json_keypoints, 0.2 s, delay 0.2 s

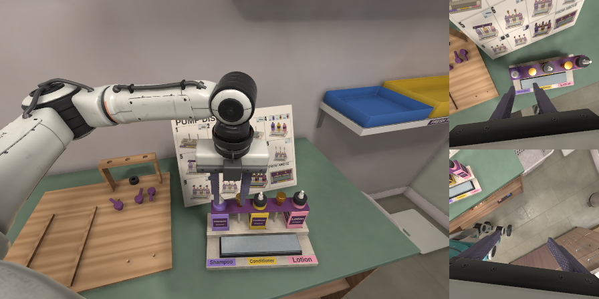R 297 -412 387, 0 0 -100, 0 -100 0, 128. L 412 153 207, 7 5 -100, 44 -90 -1, 49. Base. Head 26 38. Camera 147 38 579, 71 34 -62, 44 -90 0
{"right": {"points": [296.9, -412.3, 506.6, 296.9, -338.0, 386.7, 296.9, -486.0, 386.4]}, "left": {"points": [403.1, 147.6, 326.7, 426.7, 122.4, 206.7, 396.7, 184.2, 207.5]}, "base": [0.0, 0.0, 0.000], "head": [0.453, 0.663]}

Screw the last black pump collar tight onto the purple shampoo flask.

{"right": {"points": [297.1, -412.1, 506.7, 297.0, -338.0, 386.7, 297.1, -486.0, 386.6]}, "left": {"points": [364.3, 240.8, 283.0, 399.0, 225.6, 164.1, 364.9, 285.2, 166.4]}, "base": [0.0, -0.1, 0.000]}
